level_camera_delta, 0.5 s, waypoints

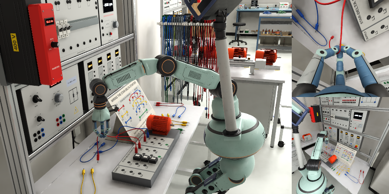R -238 702 1317, 0 100 0, 11 0 -99, 0, tips 0 -8 147, 4 3 147, -7 2 147. Base. Camera 881, -1 36 93, 100 3 0

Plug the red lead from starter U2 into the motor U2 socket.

R534521512t500510494i487493491m512495493 B500500500
